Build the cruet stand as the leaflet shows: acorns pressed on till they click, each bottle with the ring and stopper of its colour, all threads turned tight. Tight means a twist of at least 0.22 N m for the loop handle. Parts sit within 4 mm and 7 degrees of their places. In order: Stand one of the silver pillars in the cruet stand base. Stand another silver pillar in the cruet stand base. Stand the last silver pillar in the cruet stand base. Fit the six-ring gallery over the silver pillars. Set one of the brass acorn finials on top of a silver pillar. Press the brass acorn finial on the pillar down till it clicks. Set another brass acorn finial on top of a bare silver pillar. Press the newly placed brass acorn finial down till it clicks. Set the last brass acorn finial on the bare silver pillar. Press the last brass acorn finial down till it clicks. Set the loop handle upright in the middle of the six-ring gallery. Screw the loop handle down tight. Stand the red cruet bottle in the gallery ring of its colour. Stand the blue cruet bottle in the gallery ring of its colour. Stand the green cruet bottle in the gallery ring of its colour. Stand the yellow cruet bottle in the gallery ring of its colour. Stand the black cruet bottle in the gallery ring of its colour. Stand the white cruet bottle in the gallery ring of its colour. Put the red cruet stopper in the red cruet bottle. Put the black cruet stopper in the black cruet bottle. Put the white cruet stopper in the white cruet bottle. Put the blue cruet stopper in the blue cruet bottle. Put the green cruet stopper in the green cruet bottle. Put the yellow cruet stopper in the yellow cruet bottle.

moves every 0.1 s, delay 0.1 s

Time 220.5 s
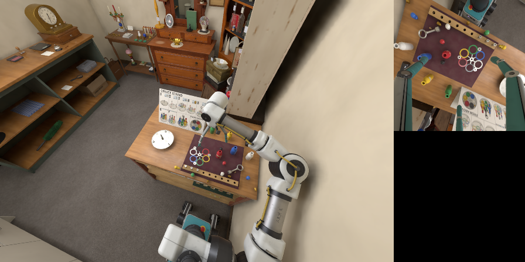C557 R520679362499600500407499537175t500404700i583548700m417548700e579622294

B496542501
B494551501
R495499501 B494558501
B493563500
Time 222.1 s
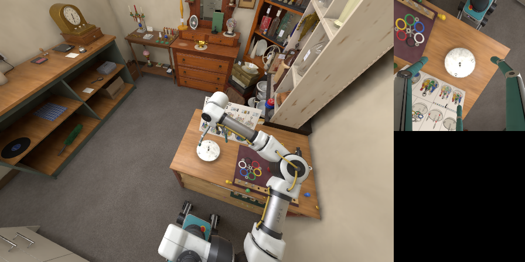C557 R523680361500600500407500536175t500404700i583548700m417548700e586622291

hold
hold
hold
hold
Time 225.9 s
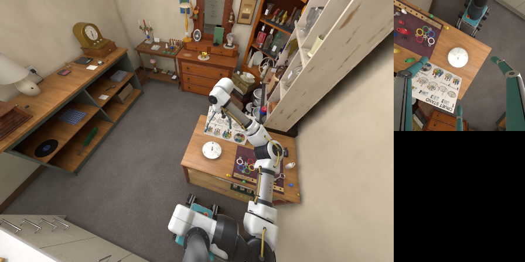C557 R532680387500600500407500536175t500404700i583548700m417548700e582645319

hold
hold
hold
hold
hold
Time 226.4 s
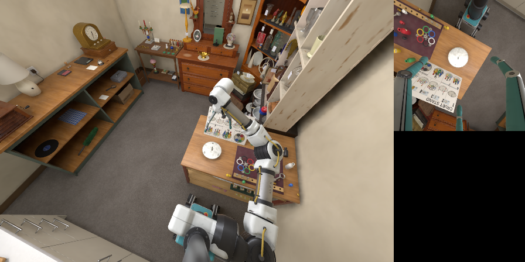C557 R532680387500600500407500536175t500404700i583548700m417548700e582645319

hold
hold
R498498499
R497498499
R496497498
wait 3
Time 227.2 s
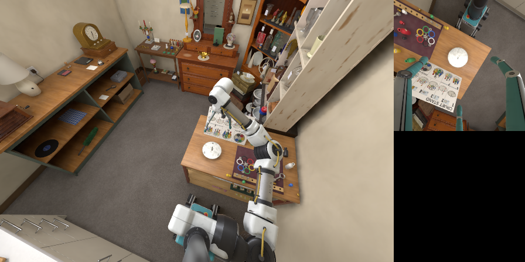C557 R531679386500600500407500536175t500404700i583548700m417548700e582645319

R500501498
R506512492500501500500t500506500i495497500m505497500e516500494
R514525483500503500500t500512500i490494500m510494500e534499486
R524542472500505500500t500512500i490494500m510494500e553496475
R532554463500507500500t500511500i491495500m509495500e561493467
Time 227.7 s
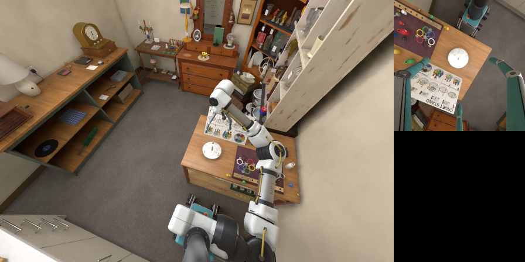C557 R535684383500600501407500538160t500414700i575543700m425543700e592644315

R536563458499508500500t500511500i490495500m510495500e562504463
R537566456499509501500t500511500i491495500m509495500e557516463
R536566456499510501500t500511500i491495500m509494500
R536566457499510501500t500511500i491494500m509494500
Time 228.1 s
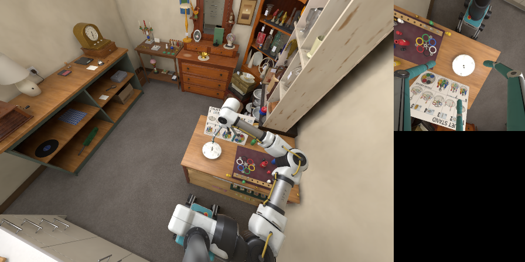C557 R548708369500600501412500548129t500430700i562536700m438536700e611648303

R536565457499510500500t500511500i491494500m510494500
R536565457499510500500t500511500i490494500m510495500
R536565457499511500500t500511500i490495500m510495500
R536565457500511500500t500511500i490495500m510494500
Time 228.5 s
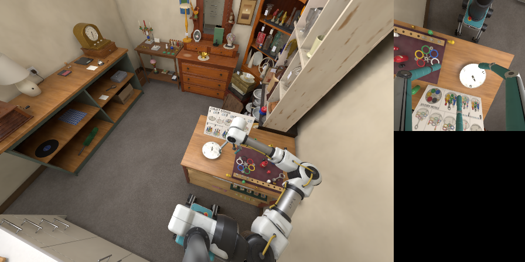C557 R560730355500600500419500558100t500445700i549528700m451528700e625660290

R536565458500510500500t500512500i490494500m510494500
R536566458500509499500t500512500i490494500m510494500
R536566458500509499500t500512500i490494500m510494500
R535565459500509499500t500512500i489494500m511494500
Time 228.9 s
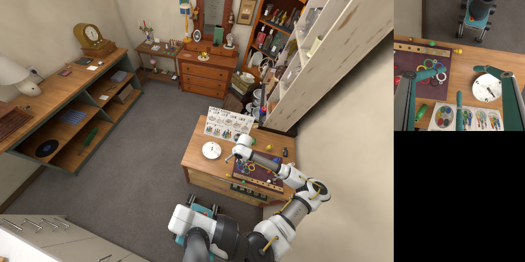C557 R571750343500600500425500566073t500459700i538522700m462522700e634672274

R531561464500508500500t500512500i489494500m511494500
R525553470500506500500t500513500i489494500m511494500
R515541481t500506500i489494500m511494500
R507529490t500506500i495497500m505497500
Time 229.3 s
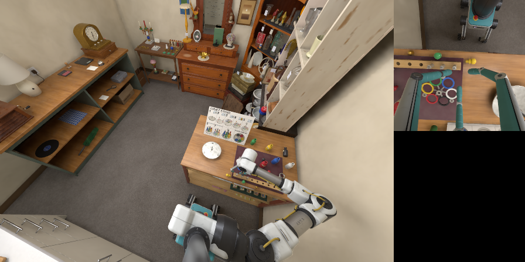C556 R582772331500600500431500573038t500476700i522513700m478513700e637680261

R501515497i495497500m504497500
Rt500512497i488493496m512493496
R498501499t500501500i498498500m502499500
hold
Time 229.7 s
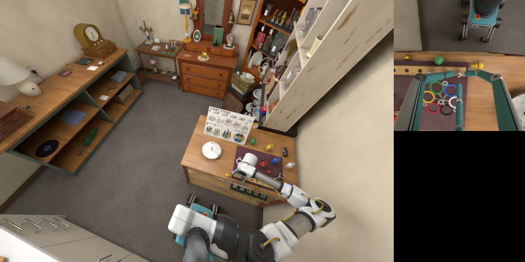C556 R582776330500600500431500573017t500484698i513508698m487507698e637681261

Ri505503502
hold
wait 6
R500499500
hold
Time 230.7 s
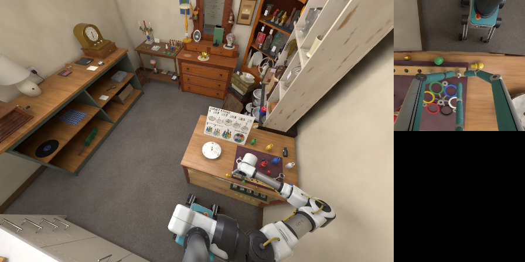C556 R583776330500600500431500573028t500480700i518510700m482510700e637681261

hold
hold
R499508500
R499516500500501500500
R500522500
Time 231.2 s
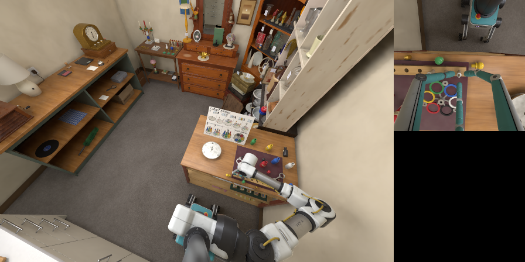C556 R583778331500600500431500573028t500480700i518510700m482510700e637683261

R500520501
R500513500
R499506500
hold
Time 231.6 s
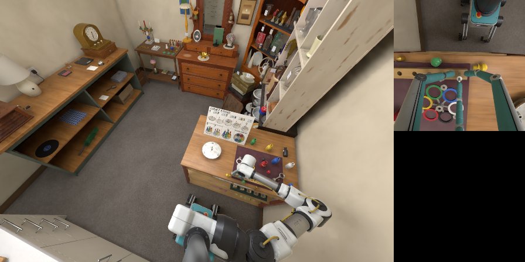C557 R583784331500600500432500573028t500480700i518510700m482510700e636685261

hold
hold
Rt500504500i497498500m503498500
Rt500509500i492495500m508496500
Rt500503499i497498499m504498499
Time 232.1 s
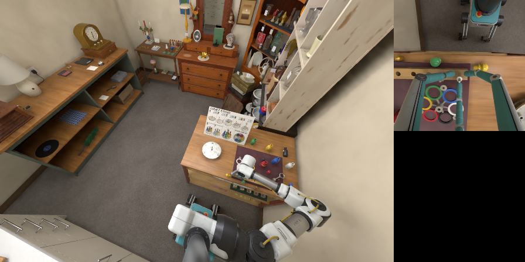C556 R583784331500600500432500573024t500482700i516509700m484509700e636685261

Rt500509497i489494496m511493496
Rt500505500i496498500m503498500
Rt500498501i502501501m498501501
Rt500503498i494496497m507496497
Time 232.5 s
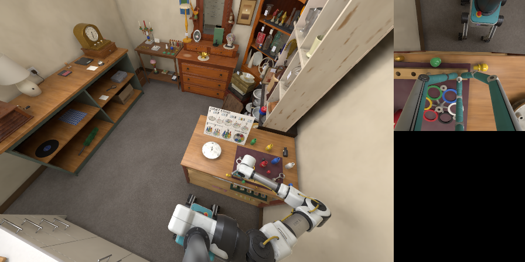C556 R583784331500600500432500573011t500489699i510506699m490506699e636685261

Rt500511494i484490492m517491492
R499497500t500520492i476486489m524486489
R498487500t500518494
R497477503
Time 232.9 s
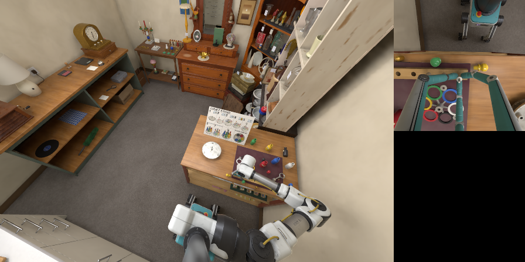C557 R583783331500600500432500573007t500490697i509505698m492505698e636685261

R489473517
R480475533i478487490e489492533
R468482552e477498552
R462486564e468499562
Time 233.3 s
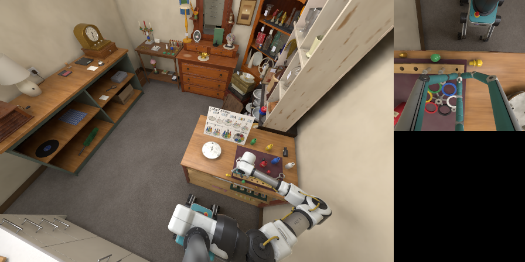C556 R578775340500600500432500573007t500490698i509505698m492505698e633682270

R458490570
R457491572
R457491572
R457491572
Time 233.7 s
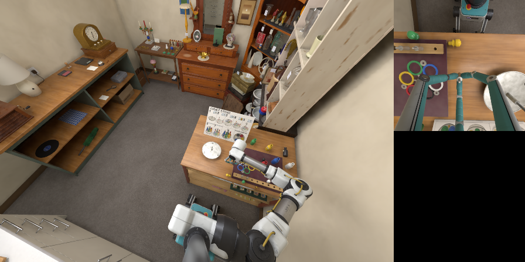C557 R564773363500600499432500573007t500490698i509505698m492505698e618684291

R457491572501500499500
R457491571e435495552
R457491571e428493549
R459492568e423493544
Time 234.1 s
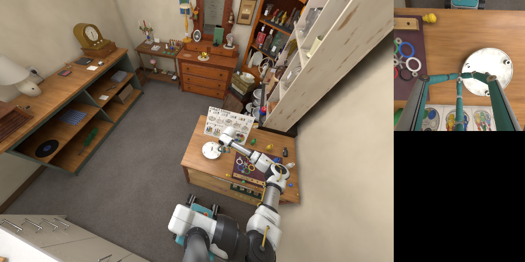C557 R552771384500600499432501573007t500490698i509505698m492505698e597682310

R465498558e425497534
R473504544e434501524
R484511526e454504513
R493514512
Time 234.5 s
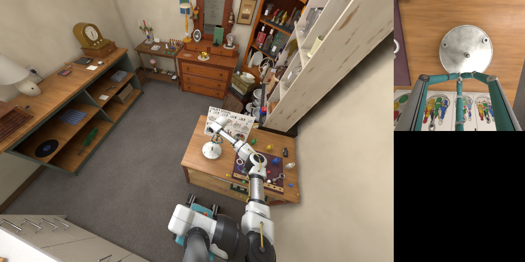C557 R542770402500600499432501573007t500490698i509505698m492505698e575682319

R498511503
R500506500
R500501499501499500500
hold
